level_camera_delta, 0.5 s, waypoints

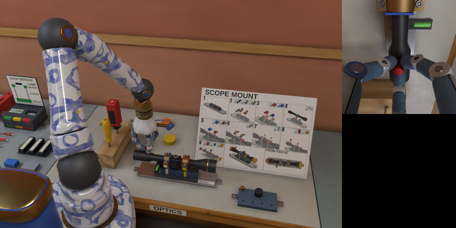R -109 796 924, -1 100 1, -69 0 -72, 9, tips 0 -12 146, 10 5 146, -12 7 147. Base. Camera 915, -2 57 82, 100 3 0

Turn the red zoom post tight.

R500499499499458499508t500495500i505503500m495503500 B500500500
